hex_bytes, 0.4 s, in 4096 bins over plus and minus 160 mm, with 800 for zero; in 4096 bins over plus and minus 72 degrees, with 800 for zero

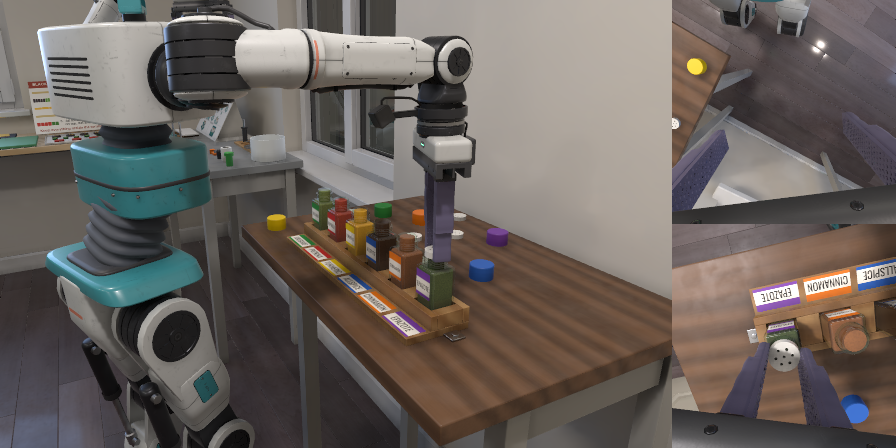R 141 290 729, 2 100 0, -9 0 100, 33. L -311 54 1355, 0 100 0, -90 0 43, 128. Base. Camera 412, -1 33 95, 100 2 0

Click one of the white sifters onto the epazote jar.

806806760800800800D17800800800800800800000800800800
